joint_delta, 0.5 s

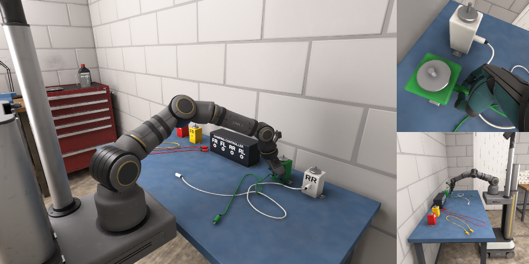R joints -13 62 -44 67 40 48 80, 639 -128 35, 43 40 -81, -14 -86 -50, 2, tips 12 29 89, 16 48 90, 6 38 53. Torso joints 511. Base. Camera -120 -555 526, 60 72 -34, 76 -65 -2

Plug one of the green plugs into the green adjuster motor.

R507526492449494530538498t507521487i505480485m500500500 B500500500
